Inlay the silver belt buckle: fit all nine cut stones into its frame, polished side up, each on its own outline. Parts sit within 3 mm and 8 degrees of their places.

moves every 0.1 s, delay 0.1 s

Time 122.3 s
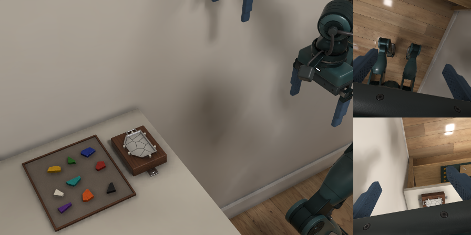C543 R537667535500600500557500418110e603631505 L576678450501600500443500582110e644640422

hold
B503499504
B512497514
B525494527
B538491541
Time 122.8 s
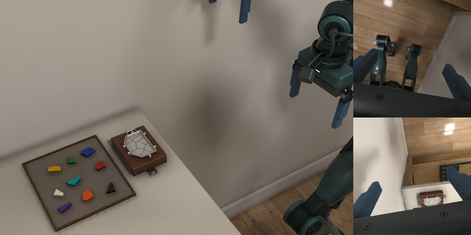C543 R531667528500600500560500420110e599631501 L574678445500600500440501580110e642640420

B549489553
B557488562
B561487567
B563487570
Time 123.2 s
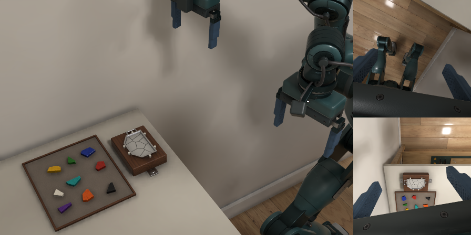C543 R506668494500600500573500432110e578631479 L563678419501600500427500568110e635640406

B563487570
B561488567
B555488560
B547490551
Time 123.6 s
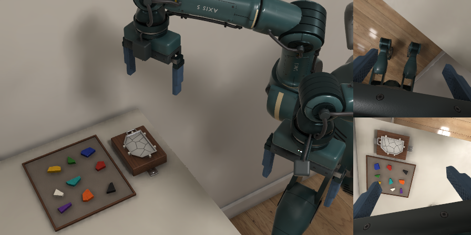C543 R486668450500600500585500447110e559631450 L556678388501600500415500552110e629640390

B536492540
B525494528
B512497514
hold
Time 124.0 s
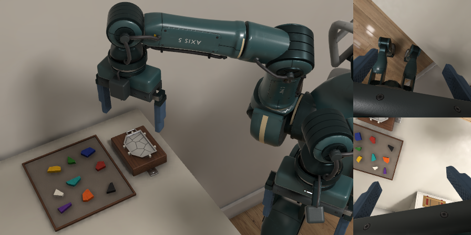C543 R480668429500600500589500455110e553631435 L555678374501600501411500545110e628640382

hold
hold
hold
hold
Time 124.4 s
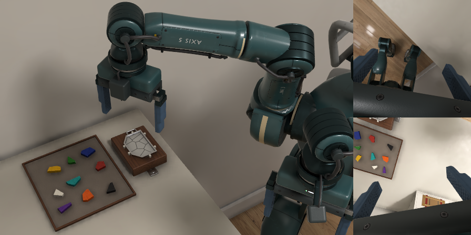C543 R480668430500600500589500455110e553631436 L555678375501600500411500545110e628640383

hold
R500502504
R500504510500501500500
R500508520
R501512529500502500500
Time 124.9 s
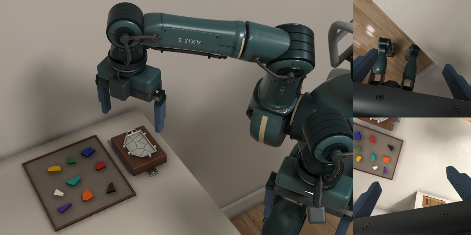C543 R480669433500600500589500454110e554630437 L555678374501600500411501545110e628640383

R501517539500503500500e504494511
R501520546500503500500e502492515
R501522552500503500500e498495510
R500522553e492501498
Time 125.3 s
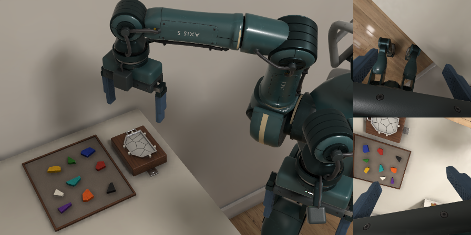C543 R480676450500600499587500451110e554628441 L555678374501600500411500545110e628640383

R500522552501502500500e484506490
R500522552501503500500e480506493
R501522552501503500500e476505498
R501521550501503500500
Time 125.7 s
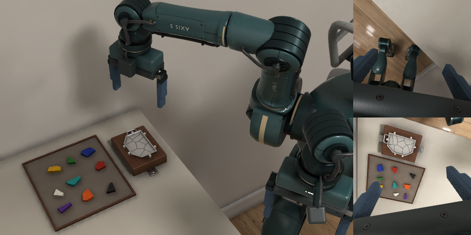C543 R480686472500600499585500448110e547630439 L555678374501600500411500545110e628640382

R500518543501503500500
R500514534
R500509523500502500500
R500506514e491501503
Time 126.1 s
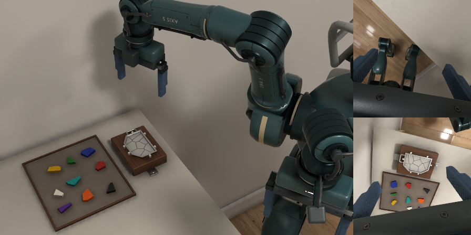C543 R481693489500600500584500445110e540628445 L555678374501600500411500545110e628640383

hold
R500501501
hold
hold
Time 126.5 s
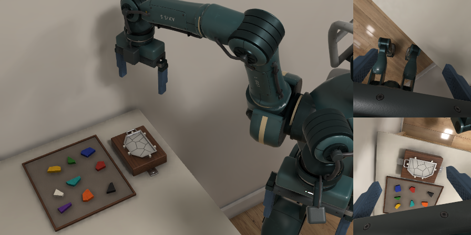C543 R481694491500600500583500444110e539629445 L555678374501600500411500545110e628640383

R497502497501499500460
R492505493501498500460
R485510486501496500460
R479515480500494500460
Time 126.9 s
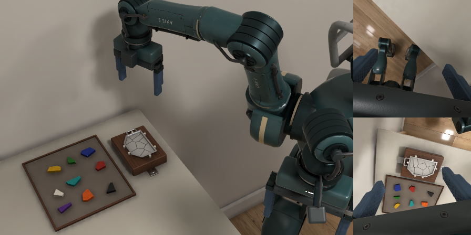C543 R477696488500600501585500447088e537630443 L555678374501600500411500545110e628640383

R472521472500493500460e484509493
R466525467500493500460e480511492
R463527463500493500463e476514491
R462528462499492500500e475517491
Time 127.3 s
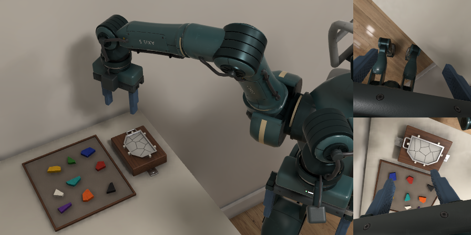C543 R464706475501600501590500456052e528635439 L555678374501600500411500545110e628640383

R462528462499492501500e474520491
R461528462500493501500e473522492
R461528462500493501500
R461529462500492500500
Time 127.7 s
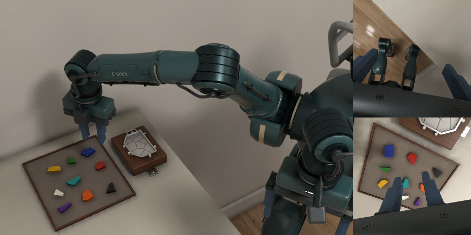C543 R448718459500600501594500466033e517644436 L555678374501600500411500545110e628640383

R463529464499492500500
R465529466499492501500
R471527472499493501500
R479525479500494501500
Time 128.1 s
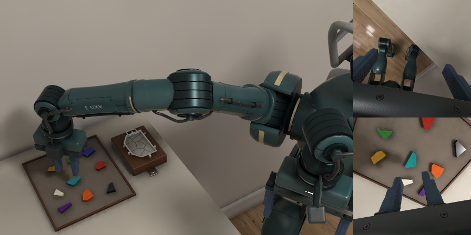C543 R434730445500600501597500477033e506657434 L555678374501600500411500545110e628640383

R488520489500495500500e489513502
R496514497
R499506500
hold
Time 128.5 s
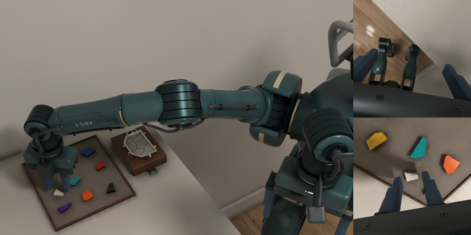C543 R431736442501600501598500482033e502661434 L555678374501600500411500545110e628640382

R500500500
hold
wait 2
R499504499500499501496
R499508498
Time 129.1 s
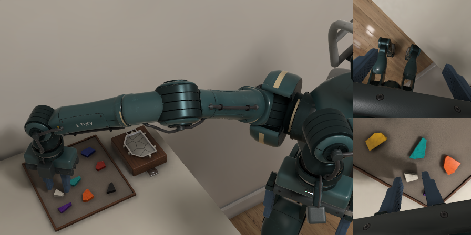C543 R431736442500600501598500482031e502661434 L555678374501600500411500545110e628640382

R499509498
R500508500
R500505501
R500503501
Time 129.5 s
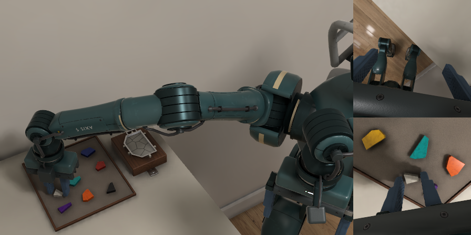C543 R430740442500600501598500483029e502663433 L555678374501600500411500545110e628640382

R500501500
R500500500500500500489
hold
hold
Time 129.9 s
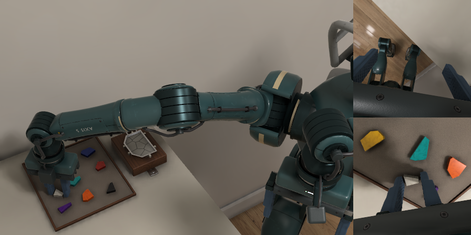C543 R430740442500600500598500483024e502663433 L555678374501600500411500545110e628640382

hold
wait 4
R500495500
R501489501500501500500
R507482505500503500500
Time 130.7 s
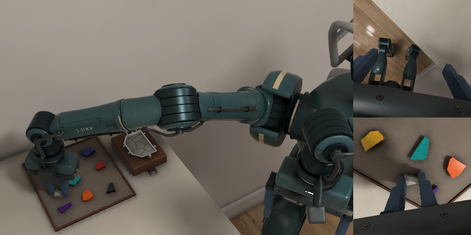C543 R430739442499600500598501482021e502662433 L555678374501600500411501545110e628640382

R516478512500505500500
R529479522500507500500
R539483531501509499500
R545489535501510499500e528472501
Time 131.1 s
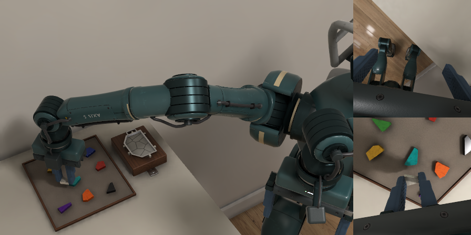C543 R439731449499600500597501474021e511652432 L555678374501600500411501545110e628640382

R547494537500511500500e528473504
R549497538500511500500e526477504
R549499538501510499500e523481504
R547500537501510499500
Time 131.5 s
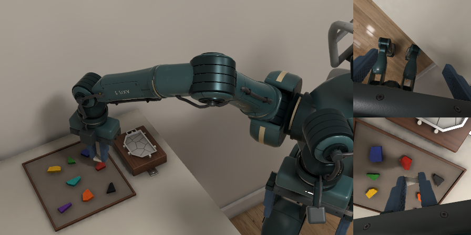C543 R459728464499600500591501459021e522642434 L555678374501600500411501545110e628640383

R545500535500510499500
R539501530500510500500
R531502525501509500500
R519504516501507499500e504496504
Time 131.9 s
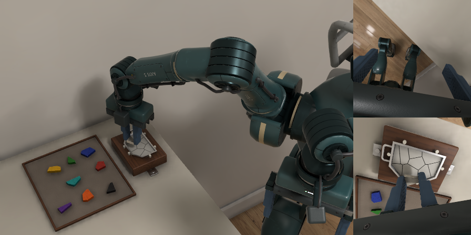C543 R476729478499600500585501447021e528637436 L555678374501600500411501545110e628640383

R510505508501504499500e500498504
R504504504e499499502
R501502501e499500500
Re499501500
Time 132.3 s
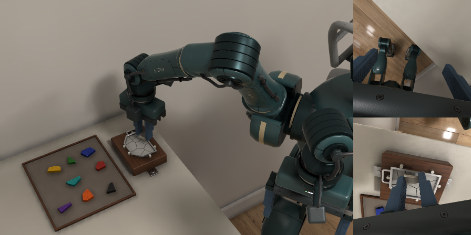C543 R480730481500600501582501442021e528636438 L555678374501600500411501545110e628640383

hold
hold
R499502500499501500500
R499505500498502501500
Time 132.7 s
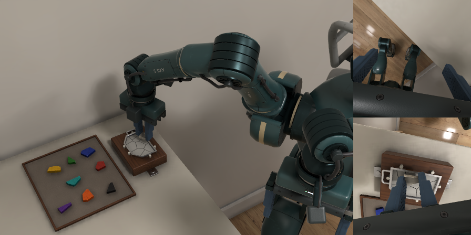C543 R480731481500600501581500442021e528636438 L555678374501600500411500545110e628640383

R499507500499502501500
R500507500500501500500
R500505499
R500503500
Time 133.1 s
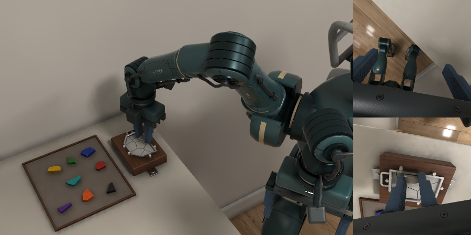C543 R480733481500600500580500441021e526637438 L555678374501600500411500545110e628640383

hold
R501500501
hold
R501500500500500500510
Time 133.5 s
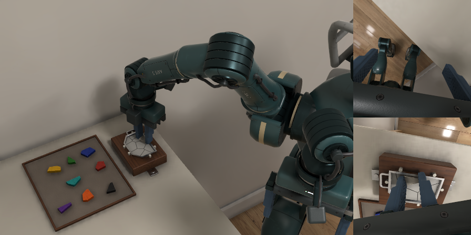C543 R480733481500600500580500441021e526637439 L555678374501600500411500545110e628640383

R500500500500500500504
hold
hold
hold
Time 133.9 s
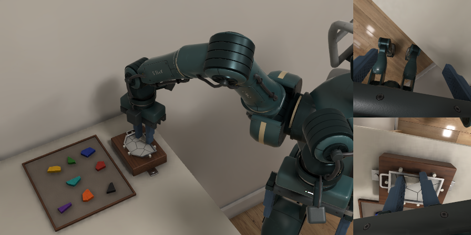C543 R480733481500600500580500441025e526637439 L555678374501600500411501545110e628640383

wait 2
R500495499
R498491496500498500500
R492488485500495500500
R486489473500492500504
R479492460500488500500e508506485
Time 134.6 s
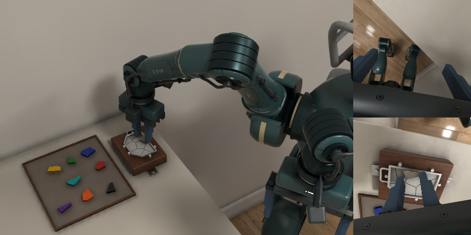C543 R478730477500600500583500444025e529637435 L555678374501600500411501545110e628640383

R475496451500485500500e504508486
R472500447500484500500e500510485
R473504448500484500500e495512487
R478512458499485500500
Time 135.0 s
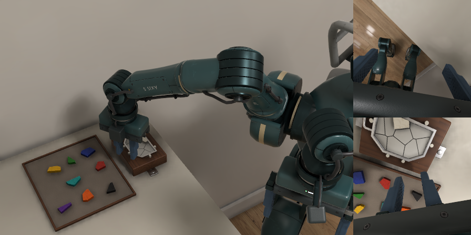C543 R468728457500600500593500463029e530642429 L555678374501600500411501545110e628640383

R485519470499486500500
R492518485499490501500
R496514495499494501500
R499507499500497500500
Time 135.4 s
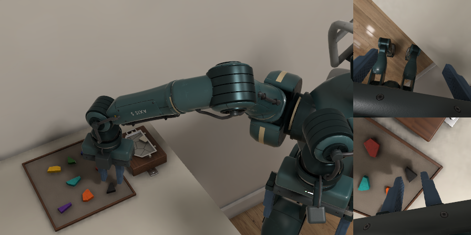C543 R462735446500600500598500480029e526645427 L555678374501600500411501545110e628640382

R500503500500499500500
R500500500
hold
hold
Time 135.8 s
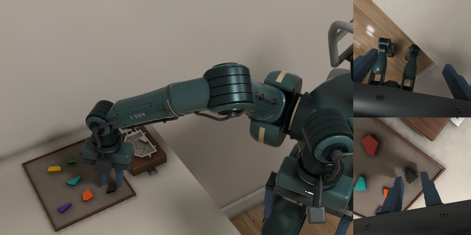C543 R462736446500600500598500482029e526645427 L555678374501600500411500545110e628640382

hold
R500505500500501500496
R500509499
R500511499
R500509500
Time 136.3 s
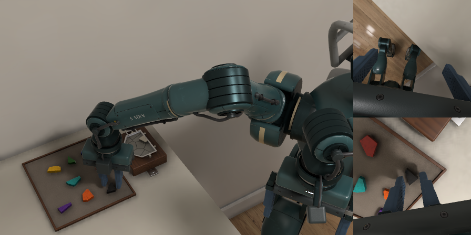C543 R462739446500600499598500481025e524647426 L555678374501600500411501545110e628640382

R500506500
hold
hold
R500500500500500500489
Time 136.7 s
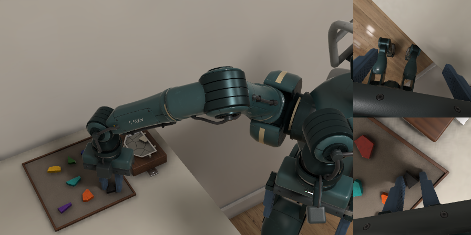C543 R462741445500600500598500481025e524647426 L555678374501600500411500545110e628640383

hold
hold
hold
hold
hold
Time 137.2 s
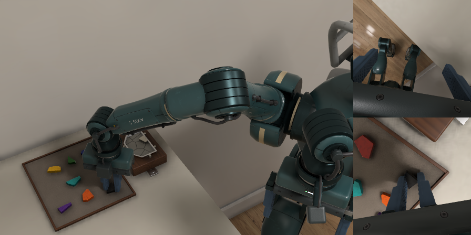C543 R462741446500600500598500481018e524647426 L555678374501600500411500545110e628640383

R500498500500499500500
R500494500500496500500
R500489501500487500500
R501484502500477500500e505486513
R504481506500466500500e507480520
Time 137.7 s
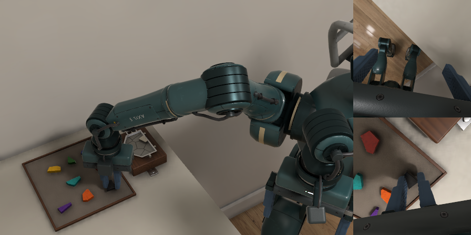C543 R462737446500600499600500499019e525644429 L555678374501600500411500545110e628640383

R508480511500458500500e510476525
R513483516501455500500e511475529
R516488520501454500500
R517493522500454500500
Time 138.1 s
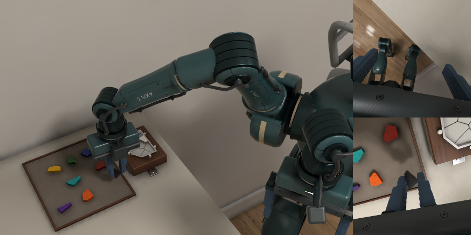C543 R467729452499600500581501559018e530634441 L555678374501600500411500545110e628640383

R517496523500455500500e510485525
R518498523501454500500e510492511
R518499523501454500500e510496501
R518500523501454500500e509497500
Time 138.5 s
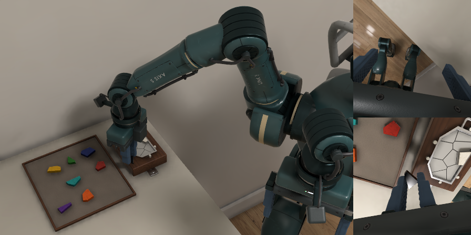C543 R474728462499600500528500596018e534629448 L555678374501600500411500545110e628640383

R516501522501454500500e507498500
R514502518501456500500e504500497
R511503514500460499500e502500498
R507504508500470499500e499501499
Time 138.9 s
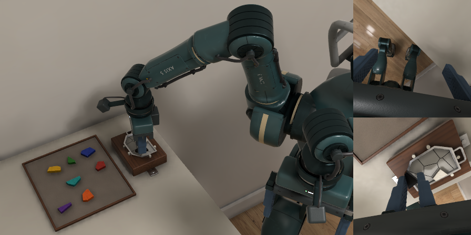C543 R480729470499600500467500594018e536628447 L555678374501600500411500545110e628640382

R503505504500481500500e498502498
R501503501500491500500e498502497
R500501500
hold
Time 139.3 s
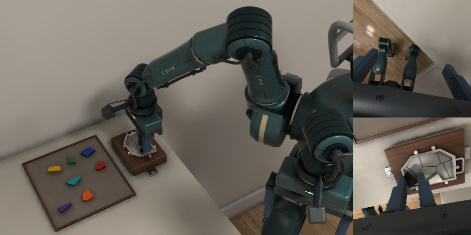C543 R481730471500600500451500587018e535629447 L555678374501600500411500545110e628640383

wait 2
R499503500500498500500
R500505500500497500500
R500507500
R500507500
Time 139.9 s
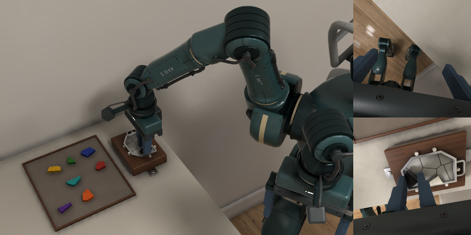C543 R481732471499600500448500586018e534629448 L555678374501600500411501545110e628640383

R500505500
R500503500
R500501499
R500500498
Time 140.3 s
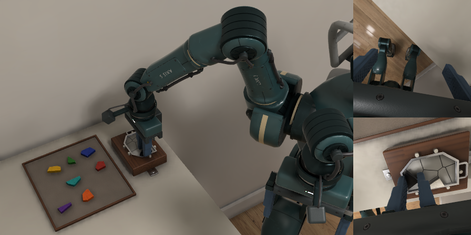C543 R481734471500600500448500586018e533629448 L555678374501600500411500545110e628640383

hold
R500500499500500500510
R500500500500500500504
hold
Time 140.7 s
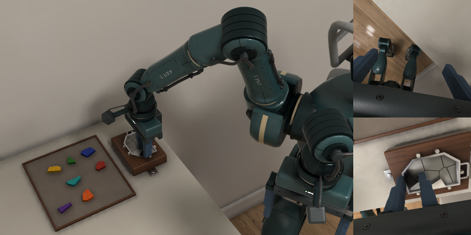C543 R481734470500600500448500586028e533629447 L555678374501600500411501545110e628640383

hold
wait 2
R499496500500499500500
R496492499500497500500
R486489498500491500500
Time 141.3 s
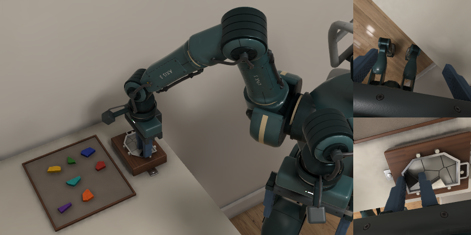C543 R481733470500600500447500585022e534629447 L555678374501600500411501545110e628640383

R474490496500484500522
R460492494500476500500
R452495492500471500500
R448497492500469500500
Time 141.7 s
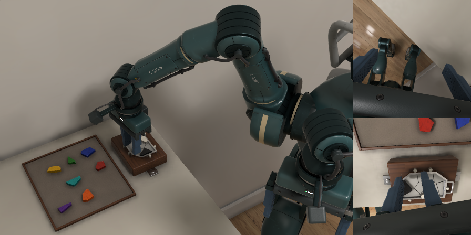C543 R468729468500600500427500568038e526631452 L555678374501600500411500545110e628640383

R445499491500468500500
R444500491500468501500
R445501491500469501500
R446503492500469501500
